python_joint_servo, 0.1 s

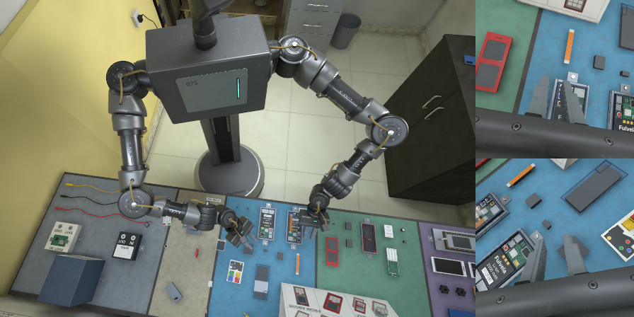R joints 63 12 -102 83 -21 -35 -87, 578 47 71, 50 45 -74, 66 -75 0, 25. L joints 77 45 -123 98 -12 -31 -73, 593 280 85, 59 -19 -79, -31 -95 0, 17. Torso joints 858. Base. Camera 644 2 1113, -40 5 -91, 17 98 -3
right.servo_j([1.095, 0.214, -1.783, 1.442, -0.369, -0.615, -1.526])
right.gripper.move(0.025)
left.servo_j([1.348, 0.779, -2.141, 1.707, -0.210, -0.538, -1.266])
left.gripper.move(0.017)
torso.move(0.858)
base.move(0.000, 0.000, 0.000)

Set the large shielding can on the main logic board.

right.servo_j([1.076, 0.239, -1.740, 1.456, -0.394, -0.732, -1.429])
base.move(0.000, 0.000, -0.001)
